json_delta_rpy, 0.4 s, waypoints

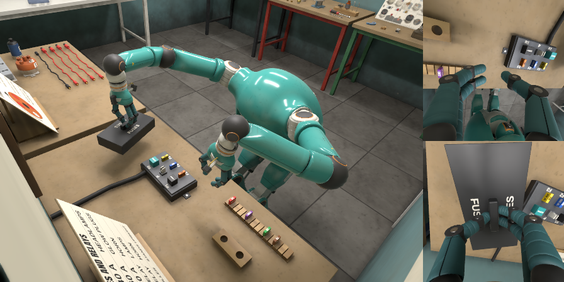R 644 -181 957, -2 6 -100, -49 87 6, 10, tips 0 -13 145, 12 14 146, -12 14 146. L 526 234 968, 8 -25 -96, 28 -92 27, 26, tips 0 22 145, 12 -21 146, -12 -20 146. Base. Camera 906 717 1641, -46 -60 -65, -82 57 6

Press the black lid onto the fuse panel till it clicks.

{"right": {"position": {"x": -23.2, "y": 76.0, "z": 2.9}, "rotation": {"roll": -0.6, "pitch": 0.1, "yaw": 25.5}, "grip": 0.00, "thumb": {"thumb_x": 0.0, "thumb_y": 28.3, "thumb_z": -16.4}, "index": {"index_x": 0.0, "index_y": -23.2, "index_z": -10.7}, "middle": {"middle_x": 0.0, "middle_y": -23.2, "middle_z": -10.6}}, "left": {"position": {"x": 0.0, "y": -0.3, "z": -0.1}, "grip": 0.19, "thumb": {"thumb_x": 0.0, "thumb_y": 0.1, "thumb_z": 0.0}, "index": {"index_x": 0.0, "index_y": -0.5, "index_z": -0.1}, "middle": {"middle_x": 0.0, "middle_y": 0.3, "middle_z": 0.2}}, "base": {"forward": 0.0, "left": 0.2, "turn_left": 0.0}}
